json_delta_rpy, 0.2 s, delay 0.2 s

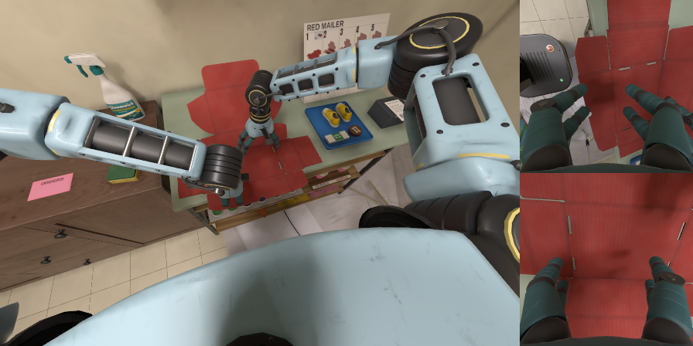R 482 -103 77, 0 0 -100, -5 100 0, 112, tips 18 -66 131, 19 66 132, -19 67 131, -19 -66 131. L 343 25 100, 29 -3 -96, 95 -13 29, 50, tips 19 33 131, 19 -33 131, -19 -33 131, -19 33 131. Base. Head -17 61. Camera 117 23 572, 45 -17 -87, -30 -95 3

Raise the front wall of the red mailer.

{"right": {"position": {"x": 0.2, "y": 0.5, "z": -15.2}}, "left": {"position": {"x": -0.2, "y": -7.7, "z": -24.8}, "rotation": {"roll": -0.2, "pitch": -0.4, "yaw": 0.3}}}
